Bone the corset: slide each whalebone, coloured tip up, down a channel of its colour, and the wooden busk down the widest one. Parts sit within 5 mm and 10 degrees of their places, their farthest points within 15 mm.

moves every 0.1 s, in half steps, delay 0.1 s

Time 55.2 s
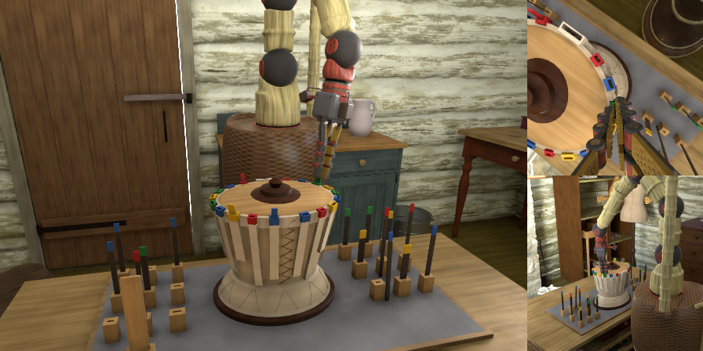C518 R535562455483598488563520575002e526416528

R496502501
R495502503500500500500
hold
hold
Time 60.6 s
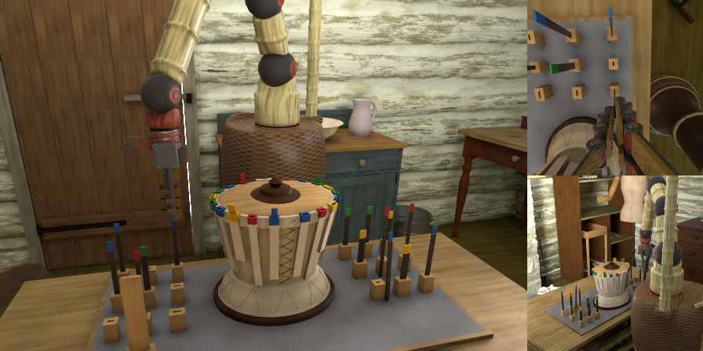C518 R447586444500600501478499597001e478436502

R501494504
R501480504
R502464502
R501448504
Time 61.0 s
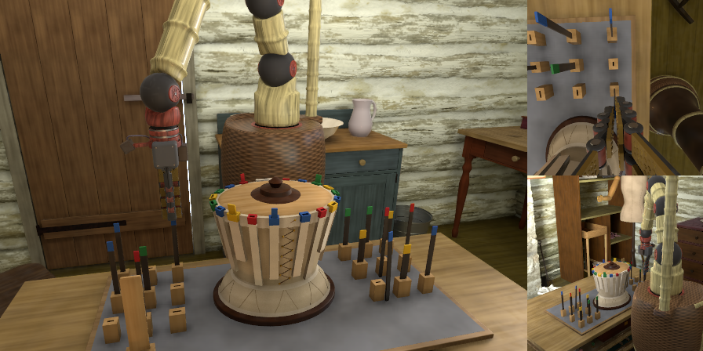C518 R447584444500600501478499597001e478435503

R501436504
R505420505
R511406504498504502500
R527398509498510502500
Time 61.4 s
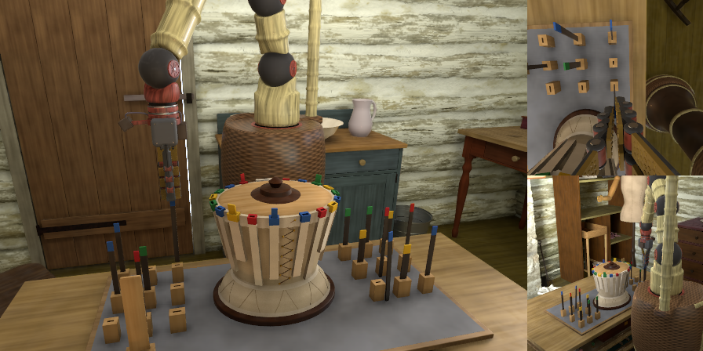C518 R447571445500600500478500598001e481428509

R540398513498514502500
R546396514496516501500
R548396517496516501500
R546398516496518501500
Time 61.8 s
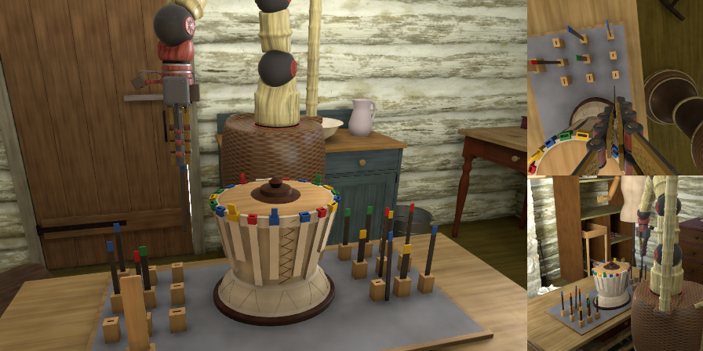C518 R455550447498600497488503599001e490416521

R546398514498518502500
R546398514498516502500
R550400515496516501500
R560408517494518499500
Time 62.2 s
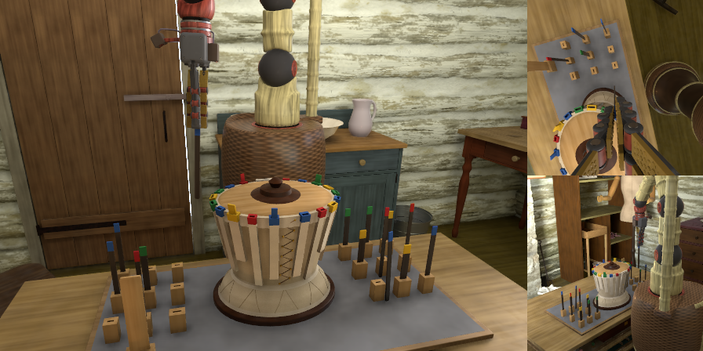C518 R466527450495600494501506600001e502406540

R575422521496518499500
R592446522496518501500
R603470524496518501500
R608488523494518499500
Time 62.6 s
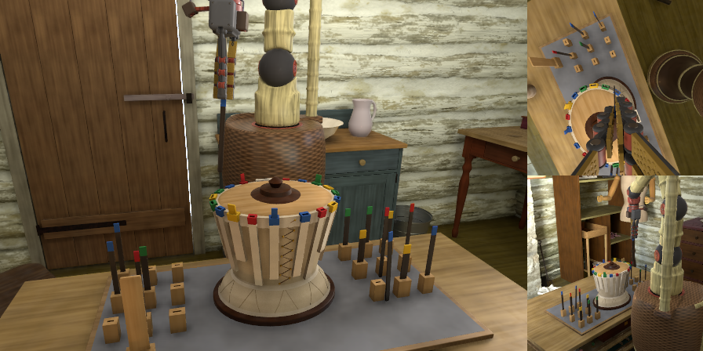C518 R482515453493599491513510599001e508402550

R610496523494516499500
R609498525496516499500
R609498525496516499500
R609498525494516497500
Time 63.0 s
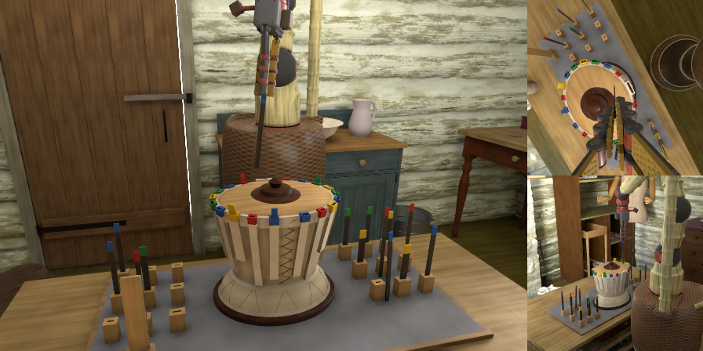C518 R507515458490599488526515596001e513401561

R606500523494516497500
R590506518494514497500
R571514512496510497500
R540524505498506498500
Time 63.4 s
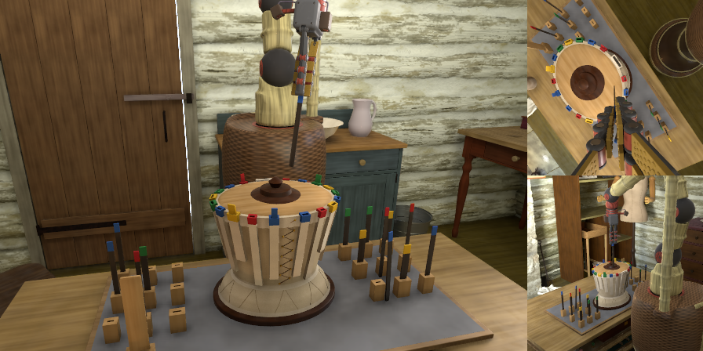C518 R525516462489598485534518592001e514401564

R514528500
R500520500
hold
hold
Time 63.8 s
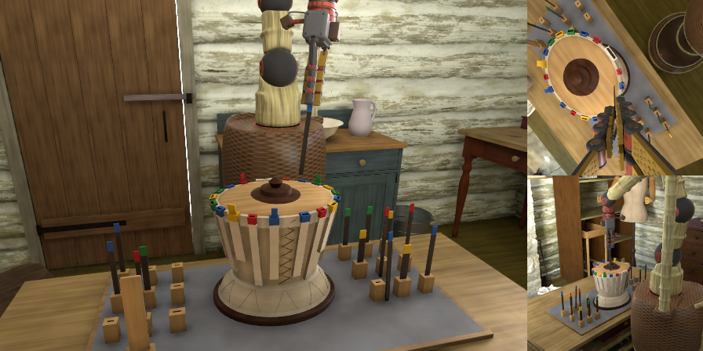C518 R528520462489598485536518591001e515401561

hold
hold
R500498500
hold
